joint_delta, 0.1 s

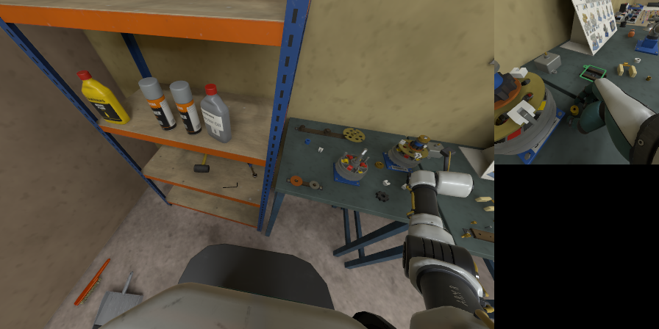R joints 34 36 46 6 -39 83, 576 -655 15, 59 9 -80, 13 -99 -1, 17, tips 15 24 124, 15 69 126, 6 43 74, -10 40 66, -22 39 59. Torso joints 360. Base. Head 9 51. Camera 81 6 604, 60 10 -79, 15 -99 -1

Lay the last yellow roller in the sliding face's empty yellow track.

R496501507501496502501t500500500i500500500m500500500r500500499l500500500 B500500500
